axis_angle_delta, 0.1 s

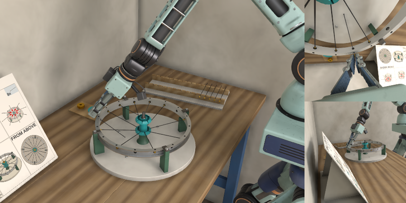R 632 205 115, 55 23 -81, -39 92 -1, 5. Base. Camera -19 967 752, 42 -75 -51, -86 -51 3

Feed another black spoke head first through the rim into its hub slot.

position: 0.0 0.0 0.0; gripper: 2.0
base: 0.0 0.0 0.0
